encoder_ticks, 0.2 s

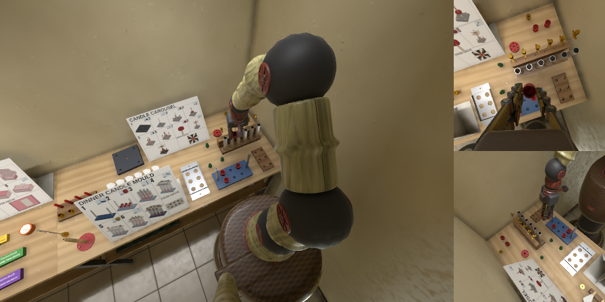R joints 13 0 43 103 -1 23 5, 521 -114 1073, 18 -5 -98, -29 -96 0, 31. Torso joints 378. Base. Camera 37 162 1853, 45 -21 -87, -43 -90 0
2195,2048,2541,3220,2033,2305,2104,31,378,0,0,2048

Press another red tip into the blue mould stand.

2213,1977,2571,3315,2024,2257,2129,16,378,0,0,2048
